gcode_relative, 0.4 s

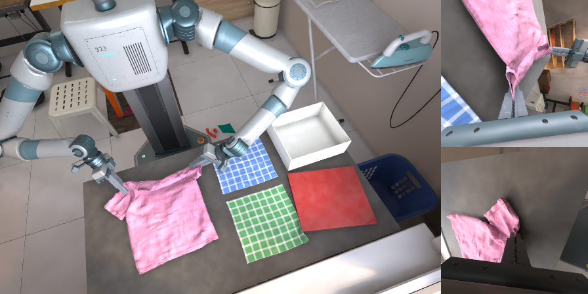R 391 -189 26, 40 25 -88, -91 5 -40, 3. L 372 119 32, -24 -73 -64, -19 -61 77, 3. Base. Camera 948 153 1048, -53 9 -85, 28 96 -7

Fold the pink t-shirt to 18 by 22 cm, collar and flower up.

T1 G91 G1 X0.7 Y0.1 Z1.2 A0.0 B0.0 C0.0 S16.2
T2 G91 G1 X0.1 Y-0.6 Z1.2 A0.1 B0.1 C0.0 S17.0
